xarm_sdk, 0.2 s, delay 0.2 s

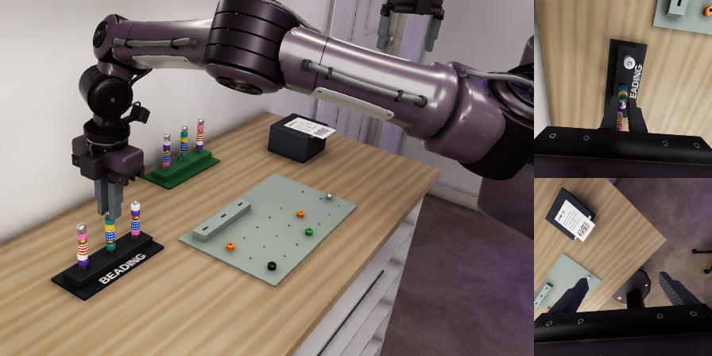R 555 -230 1209, 0 0 -100, -43 -90 0, 110. L 548 492 994, 0 0 -100, -93 -37 0, 14. Base. Camera -205 831 1509, 65 -59 -47, -62 -77 11
right.set_servo_cartesian([555.1, -229.7, 1208.9, -180.0, 0.1, -25.2])
right.set_gripper_position(850)
left.set_servo_cartesian([547.7, 491.8, 994.1, -179.9, -0.1, -68.3])
left.set_gripper_position(109)
base.move(0.0, 0.0, 0.0)

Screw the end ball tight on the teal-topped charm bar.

right.set_servo_cartesian([555.4, -229.2, 1208.9, -180.0, 0.1, -25.2])
left.set_servo_cartesian([547.8, 491.7, 991.8, -180.0, -0.3, -119.8])
left.set_gripper_position(71)
base.move(0.0, -0.1, 0.0)
